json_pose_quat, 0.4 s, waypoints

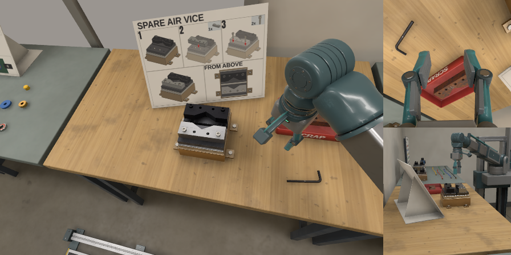R 517 -468 157, 2 -3 -100, 80 -59 4, 45. Base. Camera 610 -182 638, 23 -48 -84, -96 -24 -12
{"arm": {"position": [0.517, -0.468, 0.157], "rotation": [0.019, 0.892, 0.451, 0.003], "gripper": 0.045}, "base": [0.000, 0.000, 0.000]}

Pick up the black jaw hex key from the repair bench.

{"arm": {"position": [0.461, -0.448, 0.125], "rotation": [0.059, 0.604, 0.795, -0.013]}}
